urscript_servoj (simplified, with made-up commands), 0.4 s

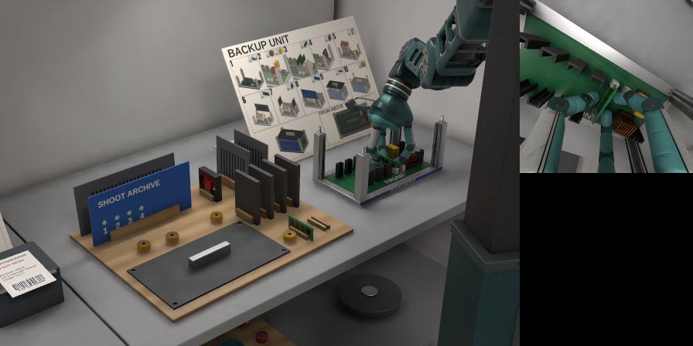R joints 10 43 39 32 -105 54, 552 -21 36, 1 1 -100, 47 -88 0, 26, tips 0 -22 153, 18 10 152, -18 10 152. Torso joints 736. Base. Camera -926 557 816, 87 -17 -46, -19 -98 -1
servoj([0.1677, 0.7419, 0.6720, 0.5643, -1.8327, 0.9406])
rq_move(210)
set_thumb([0.000, -0.022, 0.153])
set_index([0.018, 0.010, 0.152])
set_middle([-0.018, 0.010, 0.152])
set_torso([0.736])
set_base([0.000, 0.000, 0.0000])

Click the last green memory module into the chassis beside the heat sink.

servoj([0.1531, 0.6758, 0.9593, 0.6330, -1.9689, 1.1243])
rq_move(221)
set_thumb([0.000, -0.017, 0.152])
set_index([0.014, 0.008, 0.151])
set_middle([-0.014, 0.008, 0.151])
set_base([0.000, 0.000, -0.0001])
